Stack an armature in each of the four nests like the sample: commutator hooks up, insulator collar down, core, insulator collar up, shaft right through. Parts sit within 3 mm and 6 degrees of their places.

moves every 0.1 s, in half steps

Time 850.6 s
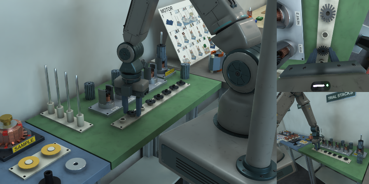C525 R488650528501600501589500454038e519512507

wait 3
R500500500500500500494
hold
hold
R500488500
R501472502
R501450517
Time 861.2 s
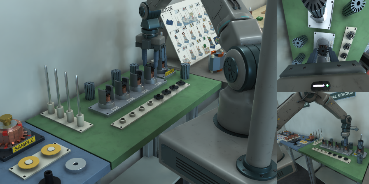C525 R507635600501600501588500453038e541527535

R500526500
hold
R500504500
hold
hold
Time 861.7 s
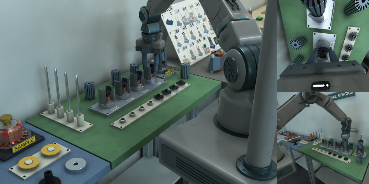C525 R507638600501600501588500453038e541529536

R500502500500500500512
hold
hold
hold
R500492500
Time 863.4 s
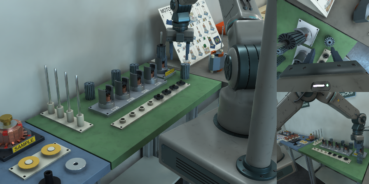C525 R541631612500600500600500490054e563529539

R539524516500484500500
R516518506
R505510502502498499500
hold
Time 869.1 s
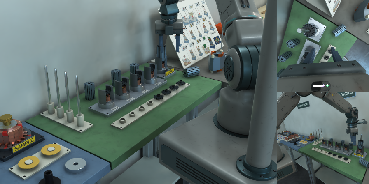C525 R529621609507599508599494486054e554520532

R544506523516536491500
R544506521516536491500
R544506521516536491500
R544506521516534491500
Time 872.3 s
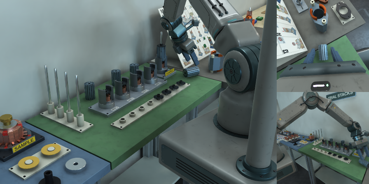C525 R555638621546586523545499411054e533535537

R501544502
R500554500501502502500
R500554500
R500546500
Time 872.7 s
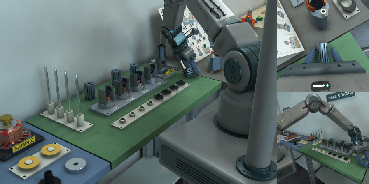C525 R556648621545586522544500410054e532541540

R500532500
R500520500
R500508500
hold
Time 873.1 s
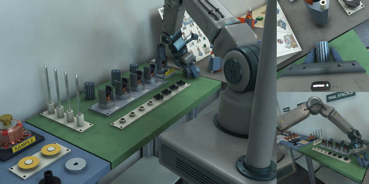C525 R556652621545586522544500410054e531544541

R500504500500502500460
R500504500500502500460
R500504500500500500461
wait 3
R500492500
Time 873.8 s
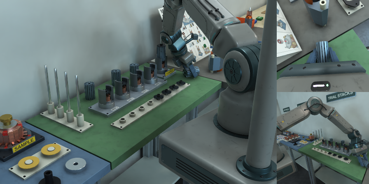C525 R555652621546586522544500410039e531544541

R500480500499500503500
R498468496494500511500
R497462493488500523500
R496462491485500530500
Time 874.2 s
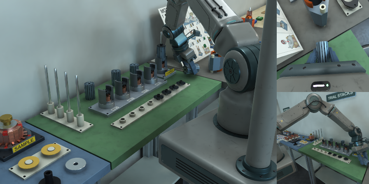C525 R555648620539590518544499410039e536539541

R495464487484500535500
R496468480483500536500
R500472474483500536500
R501476471483500536500
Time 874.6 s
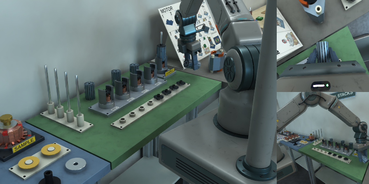C525 R555642616516598507544500410039e553533541

R501480467483500536500
R502484464483500536500
R502488464481500536500e582500500
R502488464481500536500
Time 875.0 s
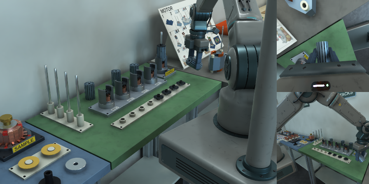C525 R555639609491599495544500410039e569531540

R504492464483500536500
R504494464483500536500
R504496464483500536500
R505496465483500536500
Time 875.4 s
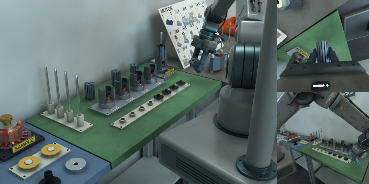C525 R555638602466593483544500410039e583533540

R504496464483500536500
R504498464483500536500
R505500465483500536500
R506504467483500536500
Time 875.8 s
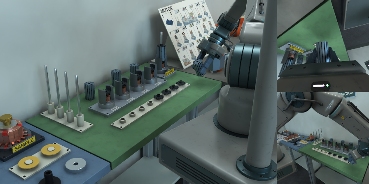C525 R556639595445579473544500410039e594540540

R505508470483500536500
R504514474483500536500
R502516480482500534500
R501518487486500528500
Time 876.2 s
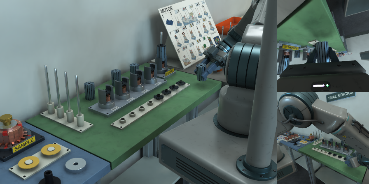C525 R557641589427559465544500410039e604552541

R501518493491500519500e522554506
R498510496e512530503
R499502498499500503500
hold
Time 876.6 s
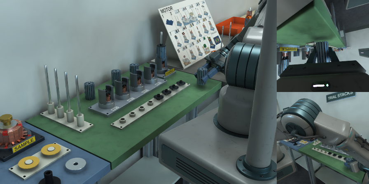C525 R557644588422551462544500410039e607559542

hold
hold
R500506500
R499512498
R499516498498498501500
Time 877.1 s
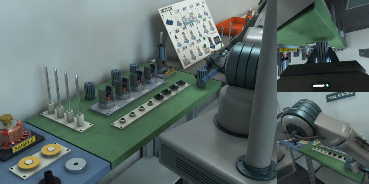C525 R557645588422551463544500410039e606560542

R499514498
R499510498
hold
hold
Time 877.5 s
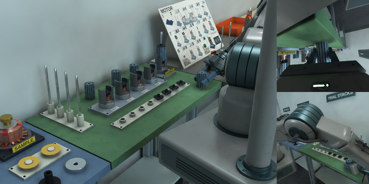C525 R556648588423550462544500410039e606562543

hold
R500498500500500500515
hold
hold
hold
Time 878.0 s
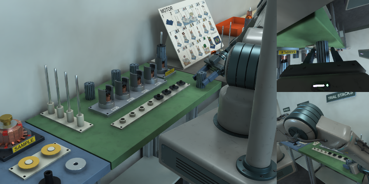C525 R556647588423550462544500410054e606562543

R501492497
R499478498
R500456500
R500438500
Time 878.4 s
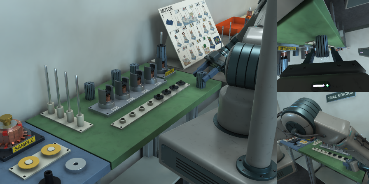C525 R556641588423550462544500410054e606559542

R503436501504500494500
R502454499510500483500
R503470501514500472500
R503478503516500465500
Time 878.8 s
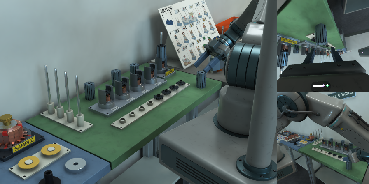C525 R557632588430563466544500410054e603545538

R506478504517500463500
R503478503519498464500e460424473
R505478502519498464500e460428471
R505476502519500464500
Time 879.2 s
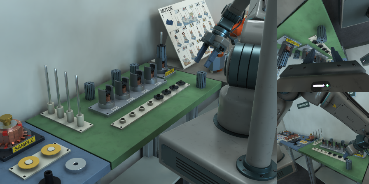C525 R558628589450583475545500411054e595530533

R505476502519500462500
R503476501519500462500
R500482500519500464500
R500492500519500464500
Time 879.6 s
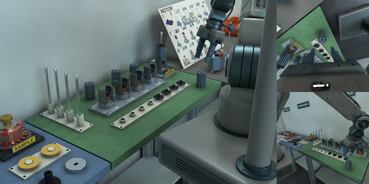C525 R559624589473596487544500410054e583517527

R500506500519500464500
R503520501519500462500
R505526502515500468500
R505524502510500478500
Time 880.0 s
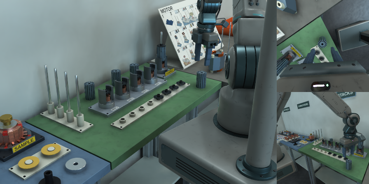C525 R559628590497600498544499410054e571511525

R503516503505500487500
R503508501504500494500
hold
hold
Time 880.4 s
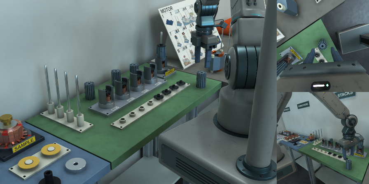C525 R560629590501600500544500410054e567511525

hold
hold
R498506501500498500500
R499516503500496500500
R499522503500494500500
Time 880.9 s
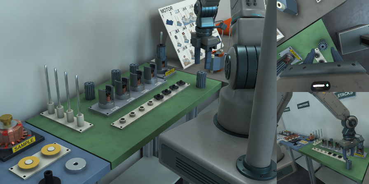C525 R560631590501600500546500411054e567512526

R500524500498494501500
R500520500
R500514500500498500500
hold
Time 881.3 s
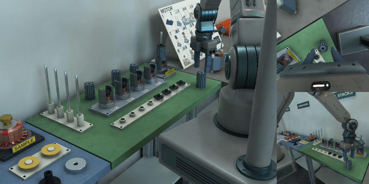C525 R560635590501600500548499412054e568514528

hold
R500500500
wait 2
R500508500
R500520500
R500534500e505520517
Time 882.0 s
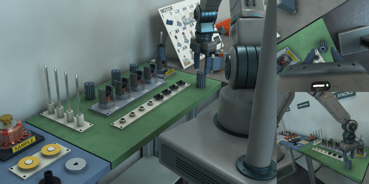C525 R559637590501600500548499412054e567515529

R500542500
R500536500
R500524500
hold
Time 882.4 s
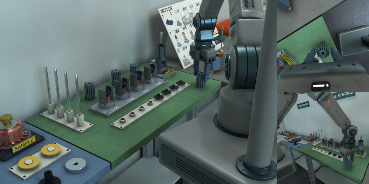C525 R559644590501600500548499412054e568519532

hold
R500500500
R500500500500500500460
R500500500500500500460
R500500500500500500460
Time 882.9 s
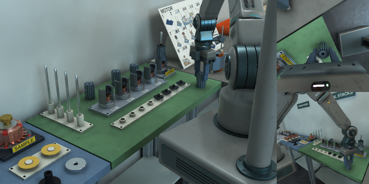C525 R560644590501600500548499412039e568520532

R500500500500500500490
R500500500500500500490
R500500500500500500490
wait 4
R496486500
R489470500500498500500
R464448507500494500500
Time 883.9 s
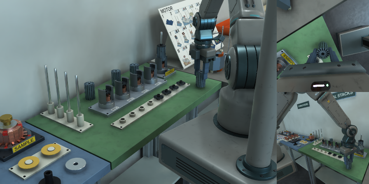C525 R559642590501600500549499413039e567518531

R437432511500492500500
R413430515500492500500
R405436516502490499500
R399442517502490499500
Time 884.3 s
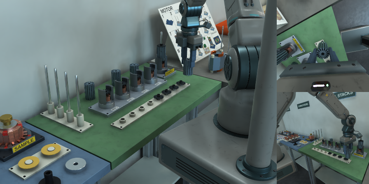C525 R543629593501600500554499416039e560514527

R397446518500490500500e460502497
R393452519500490500500e460510504
R395458518500490500500
R396472516500492500500
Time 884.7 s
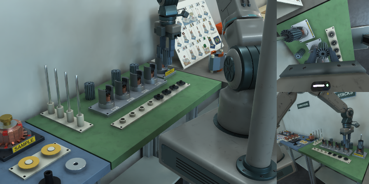C525 R522619597501600500560499420039e551516528

R404486515501492502500
R436506512
R468518507
R492514501500498500500
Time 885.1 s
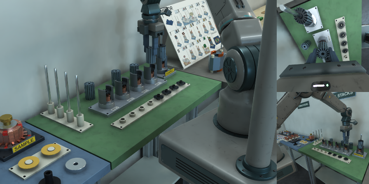C525 R508620600501600500562499422039e544521531

hold
hold
R502498499
hold
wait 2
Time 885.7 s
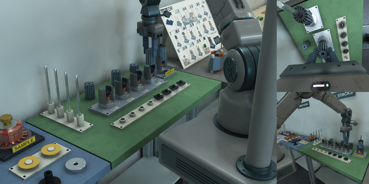C525 R507621600501600500563499423039e544521531

R500504500
R500510500
R500518500
R499522498
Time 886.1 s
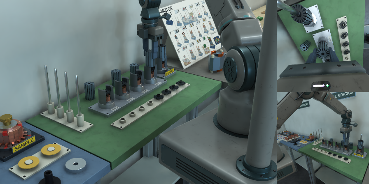C525 R507624600501600500563500423039e543522532

R501522497
R500516500
hold
hold
hold
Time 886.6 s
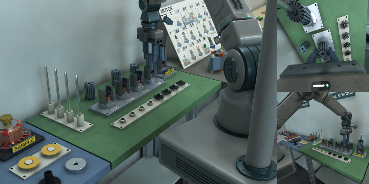C525 R507627600501600500563499423039e543524533

R500502500500500500515
hold
hold
hold
R502492499
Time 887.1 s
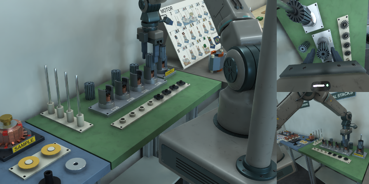C525 R507627600501600500563500423054e543524533

R502480499
R500460500500496500500
R496440502500488500500
R486432513500478500500
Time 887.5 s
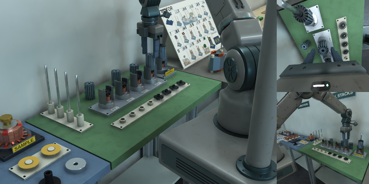C525 R507619600501600500566499425054e543521531

R470444528500468500500
R458470544500464500500
R448498550500462500500
R448522550500462500500
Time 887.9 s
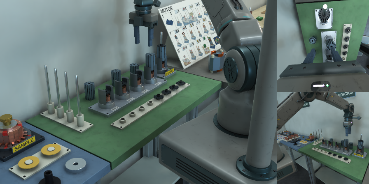C525 R499612608501600500582499443054e540527534

R454542546500462500500
R465558535500462500500
R476570525500462500500
R483572516500464500500e492560523
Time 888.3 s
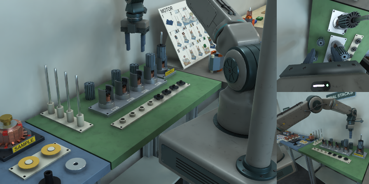C525 R492623615501600500594499467054e534543542

R491566508503468501500
R495552504503478501500
R498534501500488500500
R498518501500494500500
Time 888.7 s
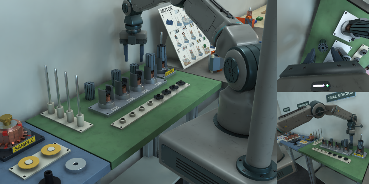C525 R490634617501600500599499483054e534550545

hold
R502500499
hold
hold
hold
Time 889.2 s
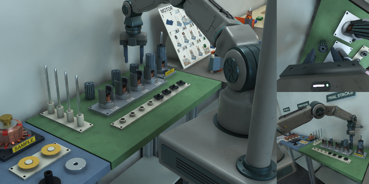C525 R491635617501600501599499485054e534550545

R500508500
R500518500
R500534500
R500540500
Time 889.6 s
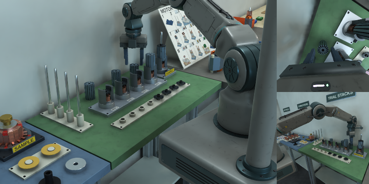C525 R491639617501600501599499485054e534552545

R500536500
R500524500
R500510500
hold
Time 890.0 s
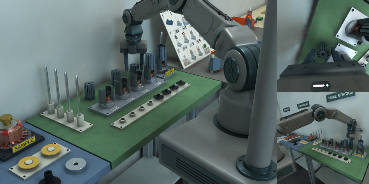C525 R491644617501600501599499485054e533555546

R500500500
R500500500500500500460
R500500500500500500460
R500500500500500500460
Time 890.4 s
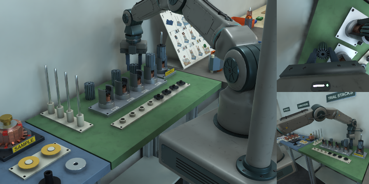C525 R491644617501600501599499485039e533555546

R500500500500500500490
R500500500500500500490
R500500500500500500490
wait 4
R500484500
R501466497
R501430491
R502404480
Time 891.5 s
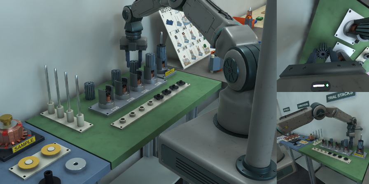C525 R491638616501600500599499485039e534551545

R504396457500498500500
R507406434e530396459
R507430410500498500500
R508454395500498500500
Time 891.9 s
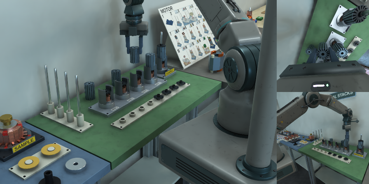C525 R492620604501600501599499486039e539530536

R509480388
R508494397
R508510427
R504518459
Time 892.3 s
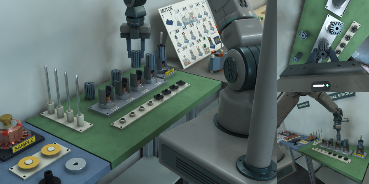C525 R493618584501600501599499486039e542516526

R503514486
R500504496500498500500
R500496500
hold
